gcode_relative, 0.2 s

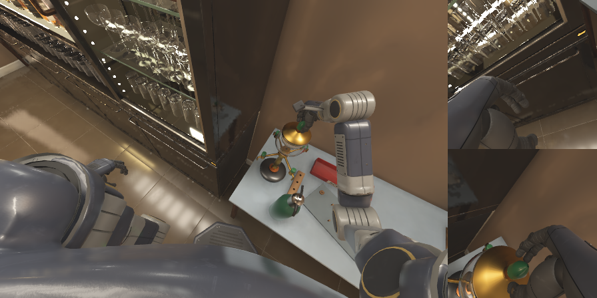R 542 -194 445, 0 -1 -100, 100 8 0, 38, tips 15 20 124, 24 74 126, 6 73 126, -10 40 61, -21 39 56. L 232 461 326, 0 0 -100, -98 20 -1, 41, tips 15 -19 124, 24 -75 126, 6 -74 126, -10 -40 66, -21 -39 59. Base. Head 12 60. Camera 97 14 936, 49 10 -86, 21 -98 0

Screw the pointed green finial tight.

T1 G91 G1 X0.4 Y0.3 Z0.1 A0.3 B0.4 C23.4 S38.2
T1 M100 (ring) 0.1 0.5 1.6
T1 M100 (little) -0.4 -0.2 2.4
T2 G91 G1 X0.3 Y-0.4 Z0.1
